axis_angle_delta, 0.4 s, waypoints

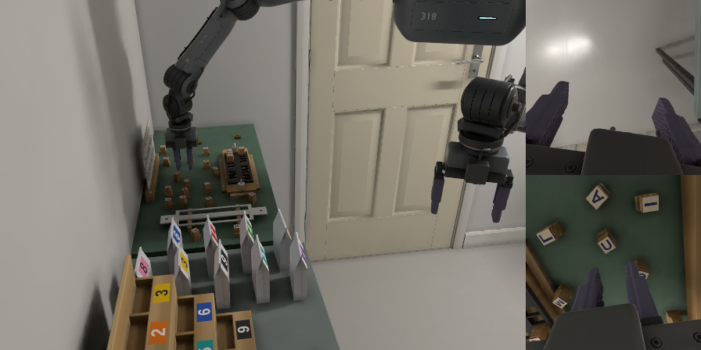R 170 -751 76, 0 0 -100, 34 -94 0, 28. L 565 29 291, 0 0 -100, 0 -100 0, 94. Base. Camera 1365 -96 773, -83 -27 -48, -30 95 -2

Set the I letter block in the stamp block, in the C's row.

right position: 7.4 -2.9 -2.0; rotation: -0.02 0.07 -1.00 2.2
left position: 0.0 0.0 0.0
